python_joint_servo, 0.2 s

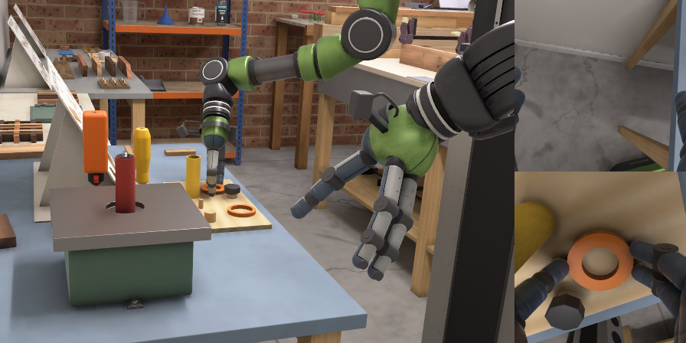R joints 57 -3 79 38 -89 68, 314 -452 27, 0 -1 -100, -64 -77 1, 53, tips 0 -36 146, 12 33 147, -12 35 147. L joints 16 14 83 53 -91 48, 647 243 221, 59 -17 -79, -27 -96 1, 126, tips 0 75 145, 12 -74 147, -12 -74 147. Torso joints 807. Base. Camera 1111 683 466, -60 -75 -28, -79 62 5
right.servo_j([0.988, -0.051, 1.372, 0.659, -1.560, 1.183])
right.gripper.move(0.053)
right.move_thumb(0.000, -0.036, 0.146)
right.move_index(0.012, 0.033, 0.147)
right.move_middle(-0.012, 0.035, 0.147)
left.servo_j([0.274, 0.242, 1.452, 0.919, -1.581, 0.845])
left.gripper.move(0.126)
left.move_thumb(0.000, 0.075, 0.145)
left.move_index(0.012, -0.074, 0.147)
left.move_middle(-0.012, -0.074, 0.147)
torso.move(0.807)
base.move(0.000, 0.000, 0.000)

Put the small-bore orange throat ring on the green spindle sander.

right.servo_j([0.985, -0.055, 1.382, 0.657, -1.563, 1.189])
right.gripper.move(0.037)
right.move_thumb(0.000, -0.030, 0.145)
right.move_index(0.012, 0.030, 0.147)
right.move_middle(-0.012, 0.031, 0.146)
